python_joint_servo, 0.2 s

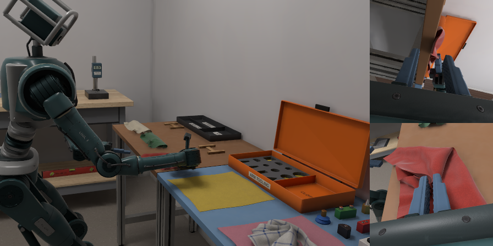R joints 33 14 -2 62 83 -95 93, 532 -141 31, 2 94 -34, 100 -2 0, 7. L joints 22 34 -89 113 -67 -64 9, 375 25 2, 93 -35 -8, 8 -3 100, 36. Torso joints 365. Base. Camera 0 -1504 526, 38 90 -23, 92 -38 3
right.servo_j([0.568, 0.248, -0.029, 1.074, 1.455, -1.665, 1.626])
right.gripper.move(0.007)
left.servo_j([0.377, 0.601, -1.558, 1.972, -1.173, -1.120, 0.162])
left.gripper.move(0.036)
torso.move(0.365)
base.move(0.000, 0.000, 0.000)

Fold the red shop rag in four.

right.gripper.move(0.004)
left.servo_j([0.394, 0.579, -1.543, 1.949, -1.152, -1.105, 0.155])
